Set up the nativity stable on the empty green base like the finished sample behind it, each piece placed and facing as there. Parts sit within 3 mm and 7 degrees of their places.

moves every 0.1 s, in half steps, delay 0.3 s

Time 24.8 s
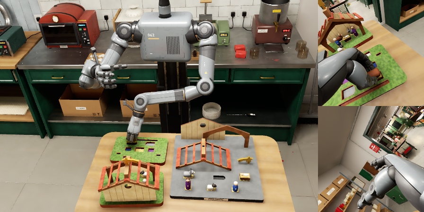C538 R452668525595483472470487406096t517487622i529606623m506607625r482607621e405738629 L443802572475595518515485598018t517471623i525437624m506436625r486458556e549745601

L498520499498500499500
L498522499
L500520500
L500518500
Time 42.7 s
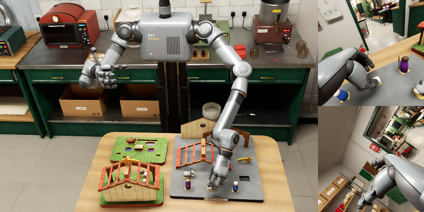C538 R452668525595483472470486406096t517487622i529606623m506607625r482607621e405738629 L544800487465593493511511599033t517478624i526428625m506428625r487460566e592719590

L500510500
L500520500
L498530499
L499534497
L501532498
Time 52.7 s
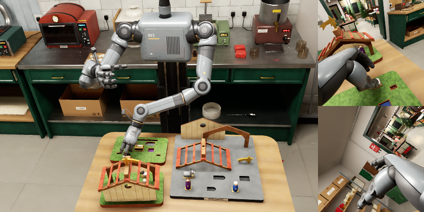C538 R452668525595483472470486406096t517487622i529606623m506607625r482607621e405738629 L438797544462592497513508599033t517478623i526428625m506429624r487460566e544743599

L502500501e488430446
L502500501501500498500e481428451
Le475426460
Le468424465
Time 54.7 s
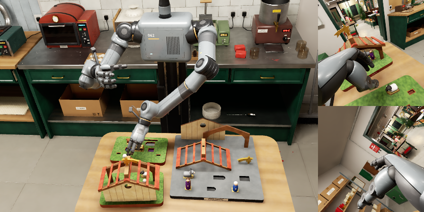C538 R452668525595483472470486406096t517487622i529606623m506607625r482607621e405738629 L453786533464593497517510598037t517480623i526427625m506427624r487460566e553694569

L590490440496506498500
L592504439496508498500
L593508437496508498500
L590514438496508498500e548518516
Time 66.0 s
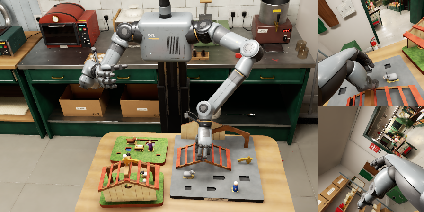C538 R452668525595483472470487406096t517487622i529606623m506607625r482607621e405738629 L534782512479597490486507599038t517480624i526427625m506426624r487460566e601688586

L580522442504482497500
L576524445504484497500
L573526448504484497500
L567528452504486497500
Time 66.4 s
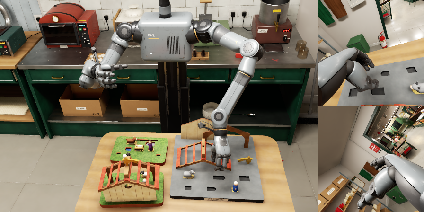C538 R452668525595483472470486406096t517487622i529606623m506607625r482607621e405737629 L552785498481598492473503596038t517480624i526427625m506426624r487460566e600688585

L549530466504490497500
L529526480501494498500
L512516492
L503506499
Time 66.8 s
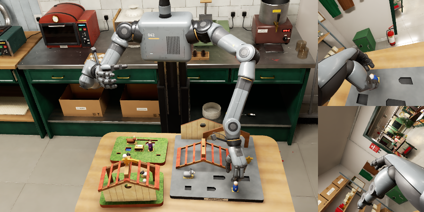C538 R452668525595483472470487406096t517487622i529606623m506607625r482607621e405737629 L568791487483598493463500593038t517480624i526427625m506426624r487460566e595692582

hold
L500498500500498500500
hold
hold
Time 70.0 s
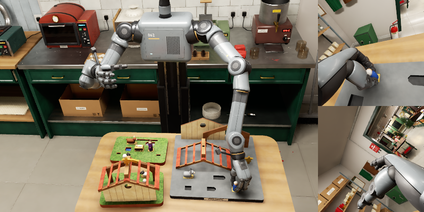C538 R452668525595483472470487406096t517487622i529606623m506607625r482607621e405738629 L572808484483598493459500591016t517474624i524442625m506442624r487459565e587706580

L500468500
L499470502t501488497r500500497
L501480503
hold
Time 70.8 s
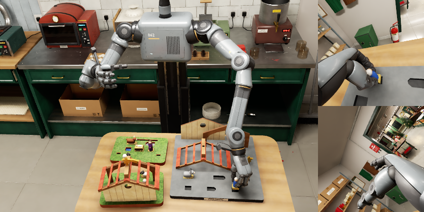C538 R452668525595483472470487406096t517487622i529606623m506607625r482607621e405738629 L572801484484598492459500591015t516474624i524443625m506443625r487459558e591701581

L482474511m500506497e511470501
L458464524r500499499
L437462537t502486497i499508497
L419464546
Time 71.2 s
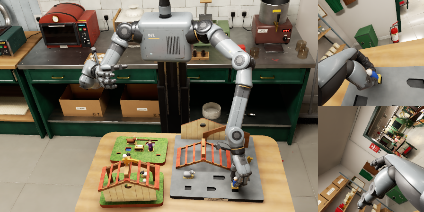C538 R452668525595483472470487406096t517487622i529606623m506607625r482607621e405738629 L570799485483598492459500591015t516474624i524443625m506443625r487458557e592698581

L413468550t502484496i499509496m500507496e506474501
L410472551m500507497e496476494
L411472549
L410474551
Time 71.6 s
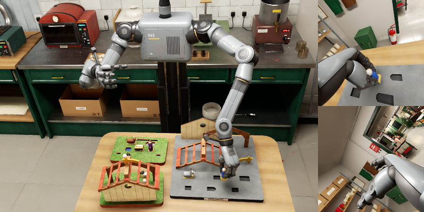C538 R452668525595483472470486406096t517487622i529606623m506607625r482607621e405738629 L554791494484598492459500591015t516474624i524443625m506443625r486457556e595692582

L410474551
L410476551e474492481
L408480550
L408484550
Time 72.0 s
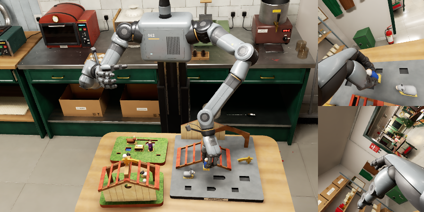C538 R452668525595483472470487406096t517487622i529606623m506607625r482607621e405738628 L538786504483598492458500591015t516474624i524443625m506443625r486457556e594690580

L408486552502500501500
L409490553e455510479
L408494552e443508476
L408498552e436516477
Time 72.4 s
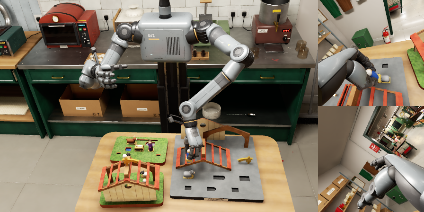C538 R452668525595483472470487406096t517487622i529606623m506607625r482607621e405738628 L518782515483598492459500591015t516474624i524443625m506443625r486457556e588689577

L408500552e434522480
L408502550e431524483
L408506550e429524487
L409512553e420530492
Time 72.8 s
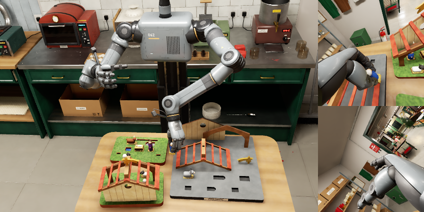C538 R452668525595483472470486406096t517487622i529606623m506607625r482607621e405738629 L498781526483598493458500591015t516474624i524443625m506443625r486457556e577692572

L409514553e418530497
L410516551e417532503
L408518550e416532510
L408520550e415532516
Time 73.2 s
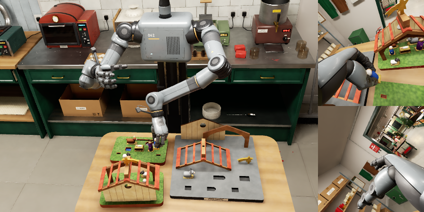C538 R452668525595483472470487406096t517487622i529606623m506607625r482607621e405738629 L479782537483598493458499591015t516474624i524443625m506443625r486457556e561697570

L410520551e413528521
L415524549
L419530546
L430540540
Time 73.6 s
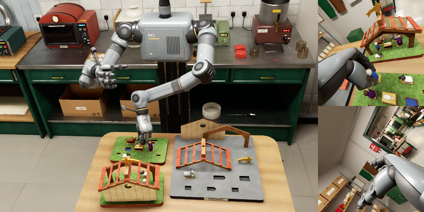C538 R452668525595483472470487406096t517487622i529606623m506607625r482607621e405738629 L459786548483598493458499591015t516474624i524443625m506443625r486457556e543704572

L443546533499500502500
L464546521
L484538510e482536529
L496522503e499526517
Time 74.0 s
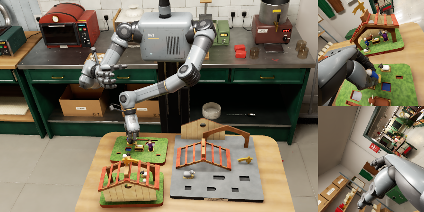C538 R452668525595483472470487406096t517487622i529606623m506607625r482607621e405738629 L443794558483598493458499591015t516474624i524443625m506443625r486457556e526711579

hold
hold
hold
L500510500503500499500
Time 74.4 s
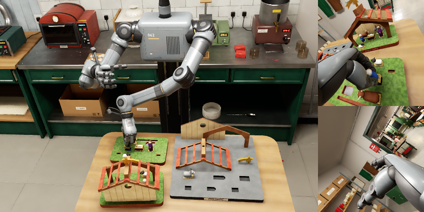C538 R452668525595483472470487406096t517487622i529606623m506607625r482607621e405738629 L439801560483598493458499591015t516474624i524443625m506443625r486457556e520718586

L500520500504500495500e495518515
L502524501e496524518
L502520501e500522515
L502518501
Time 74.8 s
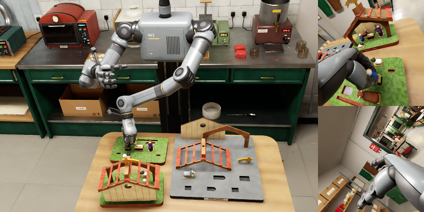C538 R452668525595483472470487406096t517487622i529606623m506607625r482607621e405738629 L439802560483598494458498591015t516474624i524443625m506443625r486457556e520719586

L500514500
L500508500
hold
hold
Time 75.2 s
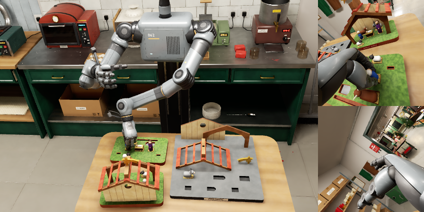C538 R452668525595483472470487406096t517487622i529606623m506607625r482607621e405738629 L440807560485599495458498591015t516474624i524443625m506443625r486457556e520723589

hold
Lt502488497i499506498m500506497
L500500500t501496499i500502499m500502499
Lt500501500i500499500m500499500
Lt500501500i500499500m500498500
Lt500502500i500498500m500498500
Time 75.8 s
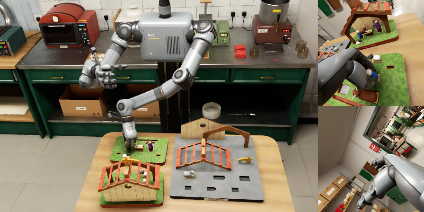C538 R452668525595483472470487406096t517487622i529606623m506607625r482607621e405738629 L439807560485599495458498591015t516474624i524443625m506443625r486457556e519724590

Lt500502500i500498500m500497500
Lt500505500i501493500m500493500r500501502
Lt500508500i501486500m500486500r500501505
Lt500505500r500502507
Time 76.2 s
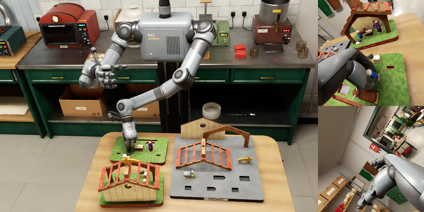C538 R452668525595483472470487406096t517487622i529606623m506607625r482607621e405738629 L439807560485599495458498591020t516477624i525440625m506440625r486457556e519724590

Lt500501500r500502506
Lt500497500r500501505
hold
L500498500r500500502
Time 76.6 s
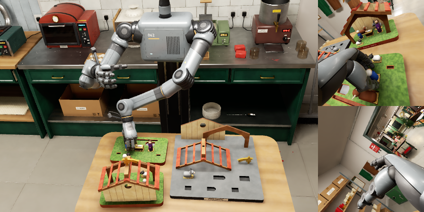C538 R452668525595483472470487406096t517487622i529606623m506607625r482607621e405738629 L439807560485599495458498591040t516483624i526427625m506427625r487460563e519724590

L500482500
L503462499r500500501
L508436497503500499500
L513416495503502499500t500499500i500501500m500501500e532464460
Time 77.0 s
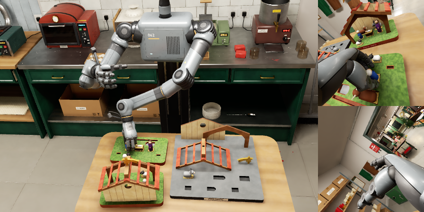C538 R452668525595483472470487406096t517487622i529606623m506607625r482607621e405738629 L439807560485599495458498591037t516480624i526427625m506427625r487460566e519724590

L528406491504504500500e547456451
L546410486505508498500e563456450
L566430476508512497500e583462455
L585452469512514497500e600466461
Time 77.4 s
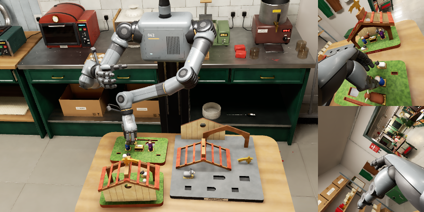C538 R452668525595483472470487406096t517487622i529606623m506607625r482607621e405738629 L442789559484599497459497591036t516480624i526427625m506427625r487460566e527716581

L597478466515516496500e606472472
L601498463513518495500e607476484
L601510459512518497500e603476493
L598514455514518498500e595476500
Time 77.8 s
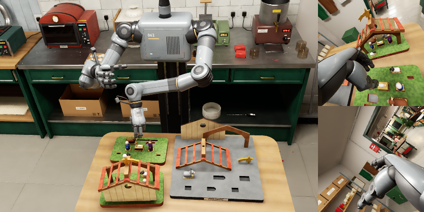C538 R452668525595483472470487406096t517487622i529606623m506607625r482607621e405738629 L456778554486599504467492594036t516479624i526428625m506427625r487460566e541710574

L593516451515518496500e585476507
L590516445513518495500e573476510
L587516437512518497500e561478511
L584516433514518498500e550476510
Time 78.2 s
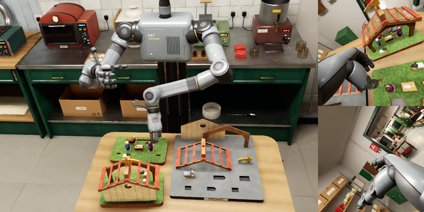C538 R452668525595483472470486406096t517487622i529606623m506607625r482607621e405738629 L480781544490598517482482597036t516479624i526428625m506427625r487460566e568704572

L578514428514518498500e534478507
L573514424512518497500e519480502
L569514422511518496500
L567516423511516496500
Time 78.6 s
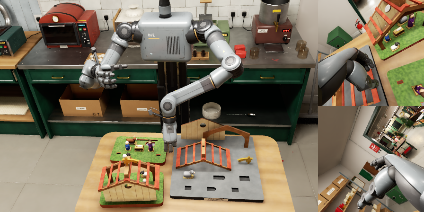C538 R452668525595483472470486406096t517487622i529606623m506607625r482607621e405738629 L498784530495596528494472596036t516479624i526428625m506427625r487460566e578699574

L562522429510516498500
L556526438510514498500
L541528455507510499500
L522526473503506499500
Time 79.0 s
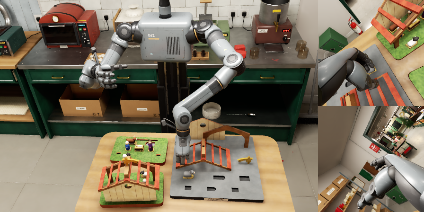C538 R452668525595483472470487406096t517487622i529606623m506607625r482607621e405738628 L511787515501594535504465594036t516479624i526428625m506427625r487460566e579697574

L510516489
hold
hold
hold
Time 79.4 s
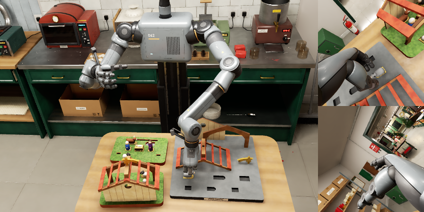C538 R452668525595483472470487406096t517487622i529606623m506607625r482607621e405738628 L519793507504592539510461591036t516479624i526428625m506427625r487460566e574701573

L500518500
L498536499
L497552501
L498554499497500501500
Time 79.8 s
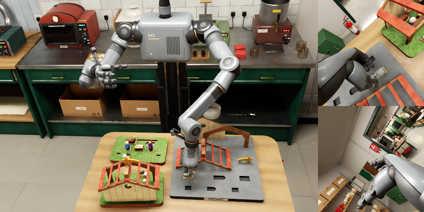C538 R452668525595483472470486406096t517487622i529606623m506607625r482607621e405738628 L519793507504592539510461592036t516479624i526428625m506427625r487460566e574701573

L498550499e477524502
L500540500
L500520500
hold
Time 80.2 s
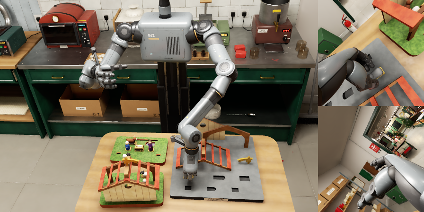C538 R452668525595483472470487406096t517487622i529606623m506607625r482607621e405738629 L519806507504592538510462592036t516479624i526428625m506427625r487460566e569708574

L500500500
Lt500496500i500504500m500504500
Lt500494500i499506500m500506500
Lt500494500i499506500m500506500
Lt500494500i499506500m500506500
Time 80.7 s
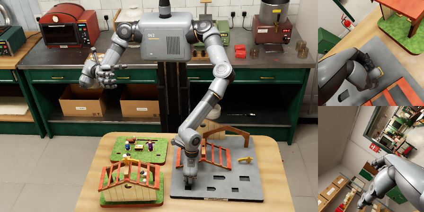C538 R452668525595483472470487406096t517487622i529606623m506607625r482607621e405738629 L519808507504592538510462592036t516479624i526428625m506427625r487460566e568710574

Lt500499500m500503500
Lt501494499i500503499m500503499
Lt501489497i500505498m500504498r500500497
Lt502485496i500506498m500506497
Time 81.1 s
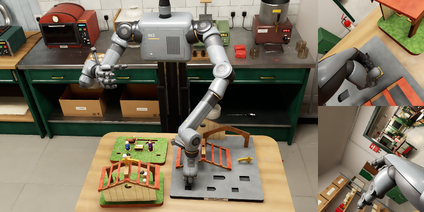C538 R452668525595483472470487406096t517487622i529606623m506607625r482607621e405738629 L519808507504592538510462592025t516475624i525434625m506434625r487460566e568710574

L499498502r500500497
L500488500t501486496i499509498m500508497r500500497
L500476500r500500497
L502470501t501487497r500500497
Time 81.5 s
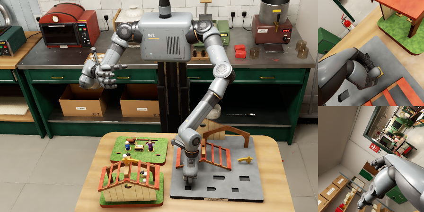C538 R452668525595483472470487406096t517487622i529606623m506607625r482607621e405738629 L519808506504592538510462592022t517473624i525434625m506434625r487460564e568710574

L502470501
L500480500r500499497
L500492500
hold
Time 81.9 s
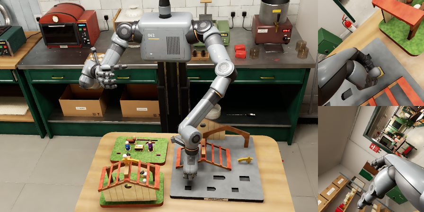C538 R452668525595483472470487406096t517487622i529606623m506607625r482607621e405738629 L519804507504593538510462592022t516472623i525434625m506434625r487460560e570707574

Lr500499498
L499498502
L498484504500504500500
L495468506500510500500
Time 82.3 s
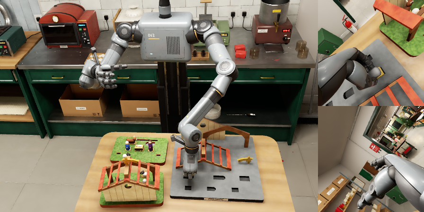C538 R452668525595483472470487406096t517487622i529606623m506607625r482607621e405738629 L519802506504592538510462592022t516473624i525435625m506435625r487459558e571706574

L489460515500520500500
L484462521499528502500
L479470526499536502500
L477476527499538502500
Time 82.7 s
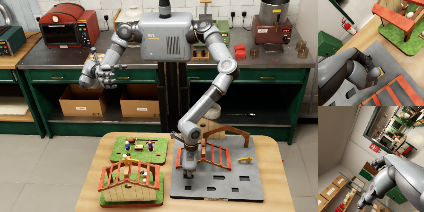C538 R452668525595483472470487406096t517487622i529606623m506607625r482607621e405738629 L518798507506593537515462591022t516473624i525435625m506435625r487458556e573704574

L477482527499538502500e507482499
L477484527499540502500e504482497
L478486527499540502500
L478488529501538503500
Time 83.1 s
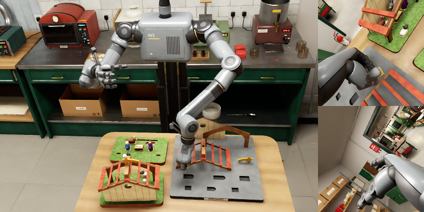C538 R452668525595483472470486406096t517487622i529606623m506607625r482607621e405738629 L514791513514593534538463585022t516473624i525435625m506435625r487458556e577700574

L478490529501538503500
L478490527499538502500
L478492527499538502500
L478492529499538502500
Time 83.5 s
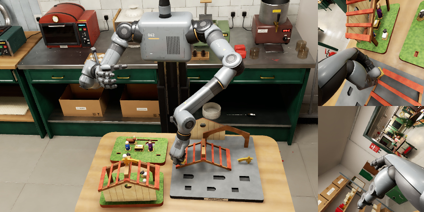C538 R452668525595483472470487406096t517487622i529606623m506607625r482607621e405738629 L508789519523594527564465568022t516473624i525435625m506435625r487458556e578697573

L478492529499538502500
L478492527499538502500
L478492527499540502500e490488493
L478492529499540502500e490488493
